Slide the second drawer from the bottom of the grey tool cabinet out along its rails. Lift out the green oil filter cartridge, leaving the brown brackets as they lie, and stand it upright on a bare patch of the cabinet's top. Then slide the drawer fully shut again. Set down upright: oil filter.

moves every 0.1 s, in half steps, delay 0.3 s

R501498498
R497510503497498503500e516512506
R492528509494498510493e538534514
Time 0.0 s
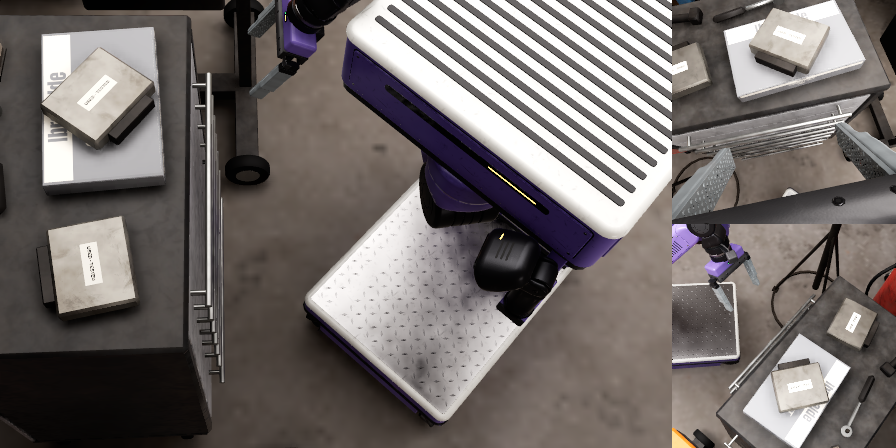C566 R491804454450587501494496600110e561807500

R485550518489496519500e564566520
R478568523485494527488e573606519
R477584525481494529500
R479592525478494529495
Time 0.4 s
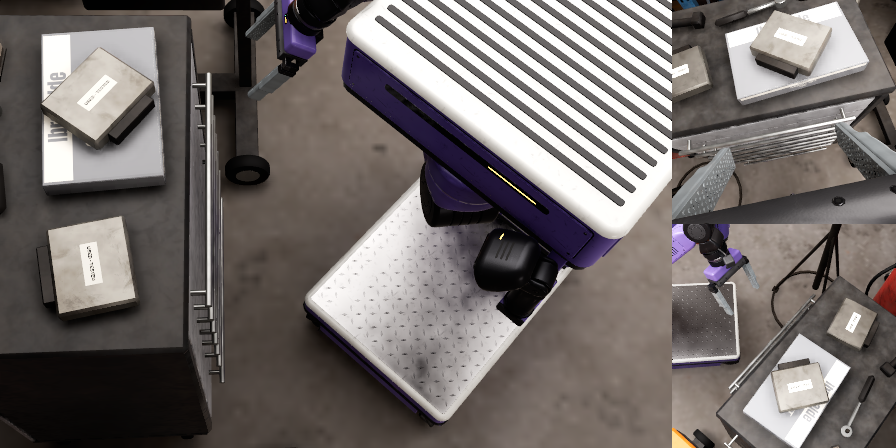C566 R489808456445584497493499600104e565810501

R482596521478496526500
R486598517479500522495
R490600512477502518500
R492600509477504512494
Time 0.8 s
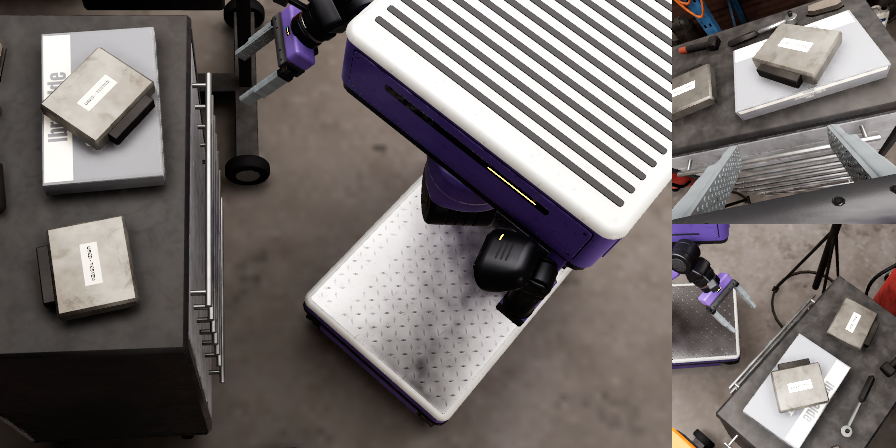C566 R484827461430569483487511599093e577840503

R498602506477506509500
R503604500476508504495e530618405
R507604495474510499500e519604399
R509602492475510495495e497602385
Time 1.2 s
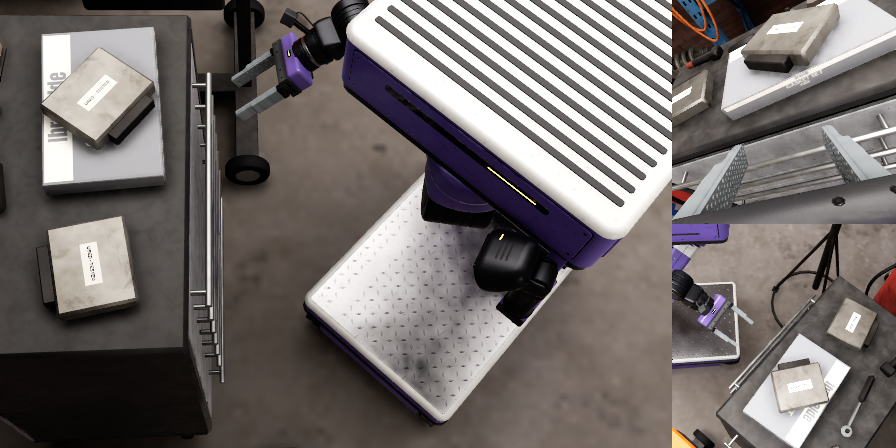C566 R482850464422556474487527596082e584877489

R512604489475512492500e484592379
R514604486473514488495e476578373
R517604483473514485500e466566370
R517604480474514484496e457552367
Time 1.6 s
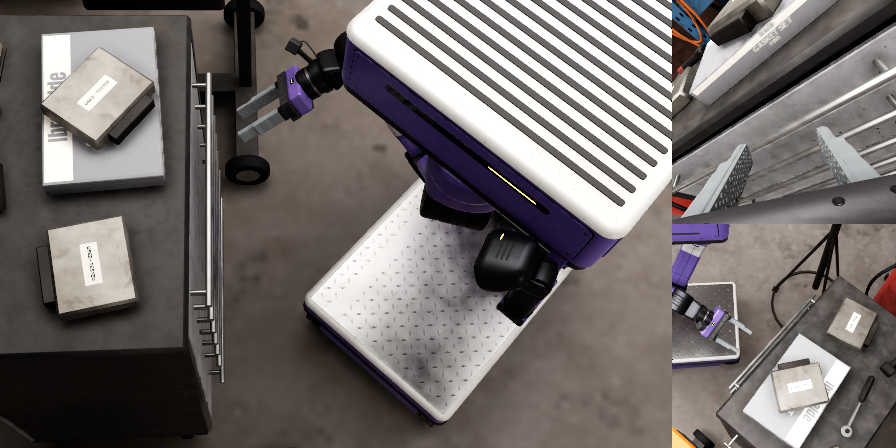C566 R483873463420551469494545589072e588902466

R515604479474516484500e460538370
R514604478474518484495e471526376
R511604478476518485500
R508606478478520486496
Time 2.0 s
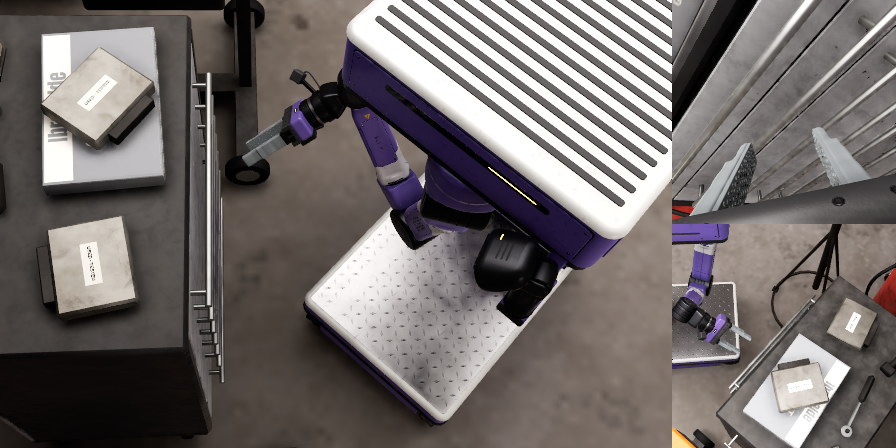C566 R487897459421551467508562578063e581917436

R507604480476522488500e505502407
R505604478478522489495
R502604478478524489500
R500602479479526490496
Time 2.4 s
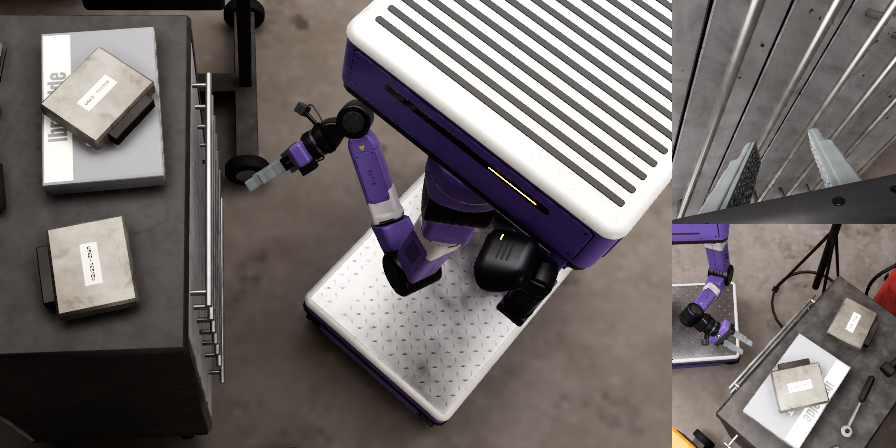C566 R489920454421553469525574562054e576921409

R498602477481528492500e499486423
R495602478481530492496e495484428
R492602478481530495500e493484437
R490602478483532496496e506486450
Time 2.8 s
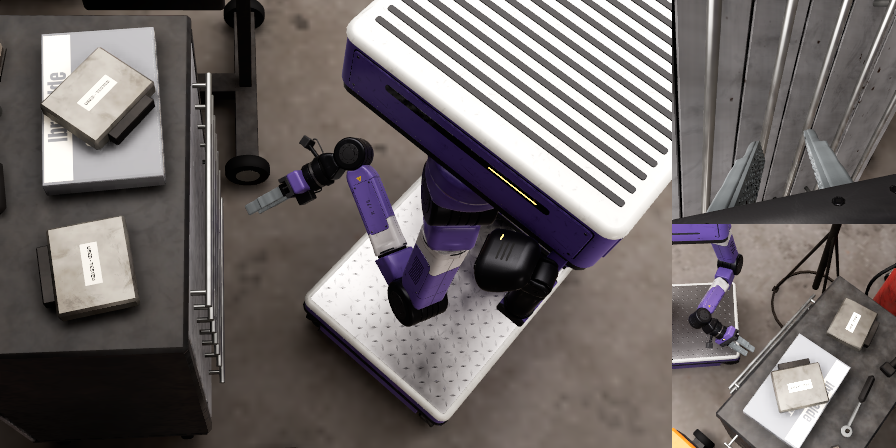C566 R489944449419553474540581542045e578920392

R488598480484532494500e513488459
R490592481485530496500e503488466
R493574484488526495500e495488472
R495550488493518496500e493492481
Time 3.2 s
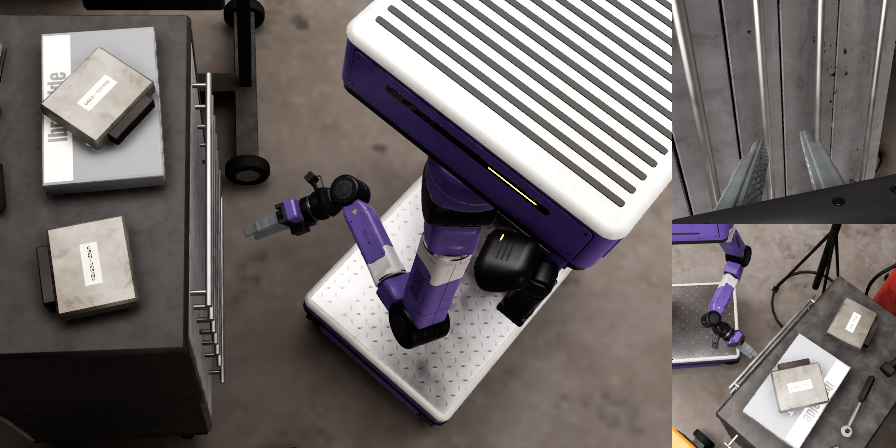C566 R487967444417553485550584519037e578917379

R495526493496510499500
R498508499
hold
hold
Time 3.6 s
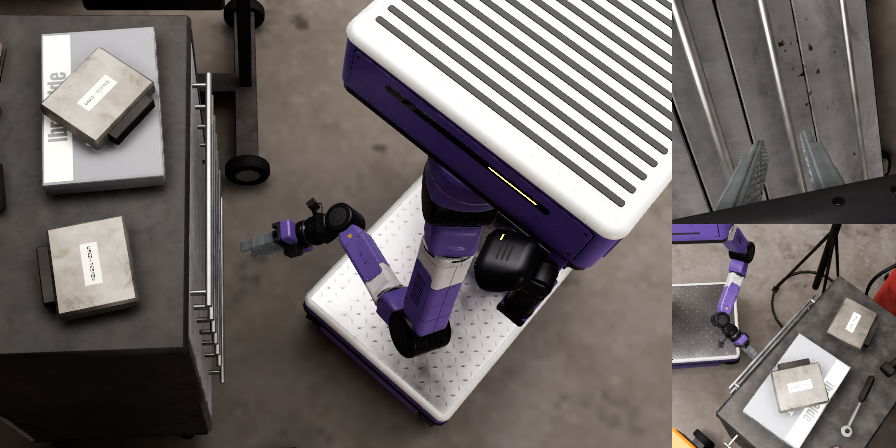C566 R485982441416554494554584504037e578915373

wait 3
R499496502
hold
hold
R499500502500500500497
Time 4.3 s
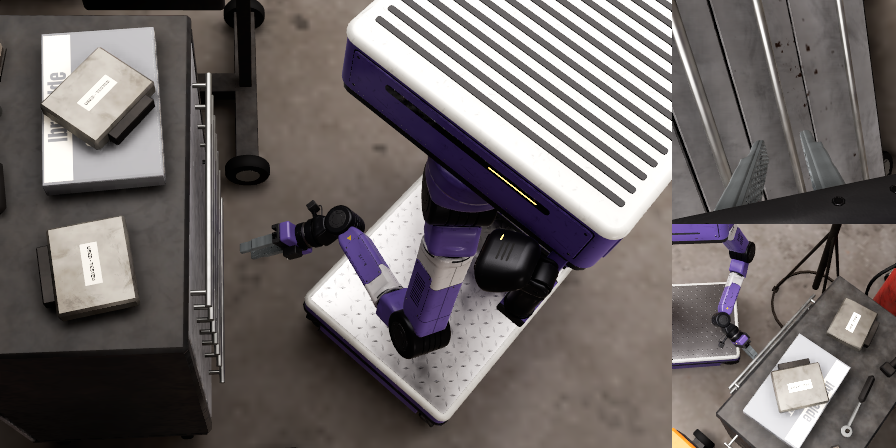C566 R485982441416555495554584503037e577915373

R486510501
R470520498
R453530500500500500496
R444538498500500500494
R452534499
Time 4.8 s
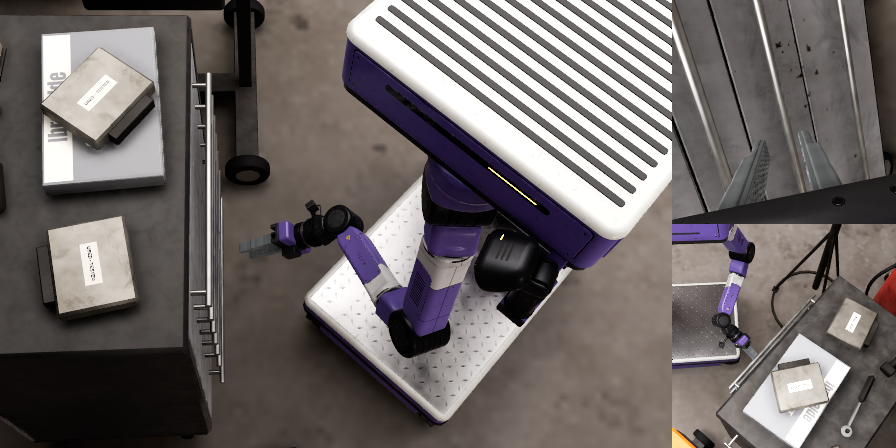C566 R484983441416555495554584503034e577915374

R462526499
R467520499
R470516498
R474514499
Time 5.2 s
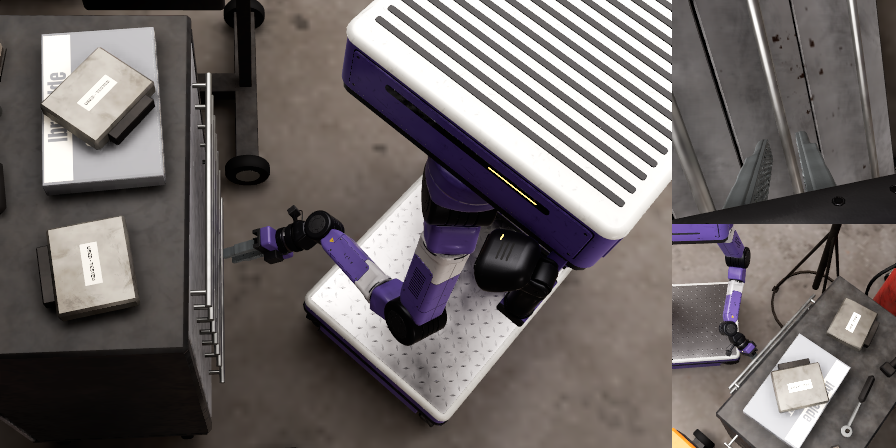C566 R473991440416554494554584503028e576918382

R479512500
R488506498
hold
R500498500
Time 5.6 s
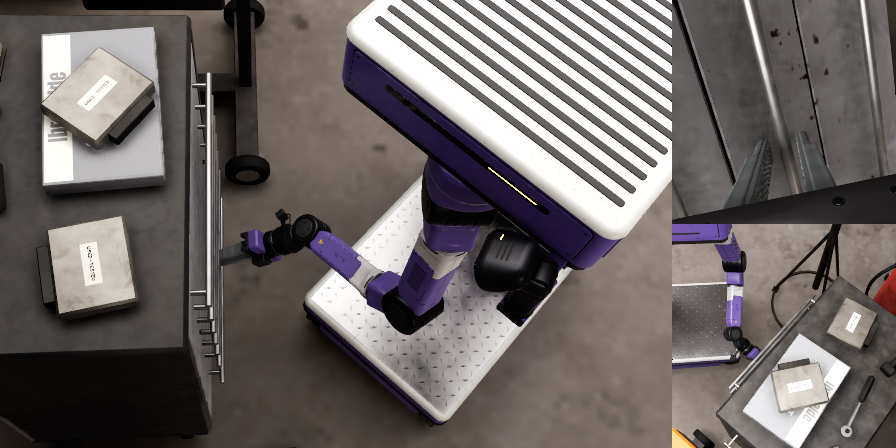C566 R466995440416554495554584503028e575919389

R502498501500502500472
hold
hold
R499498502
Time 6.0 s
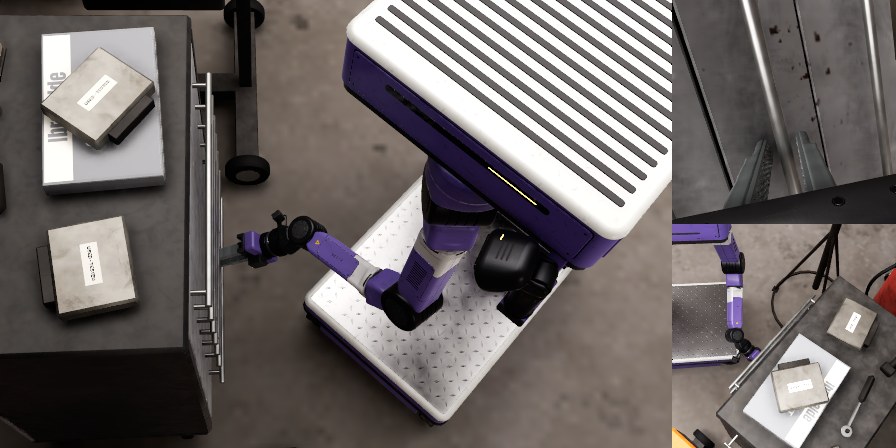C566 R464996440416554495554584503028e575920390

hold
hold
R519496503
R544496503
R571496505
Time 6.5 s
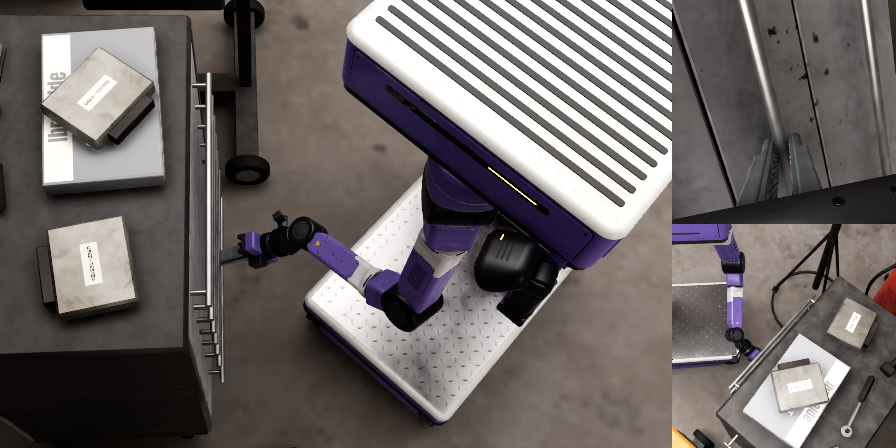C566 R465997440416555495555584503014e575920390

R586496507e509488455
R594496506e508488457
R596496507e510490464
R597496508e512492471
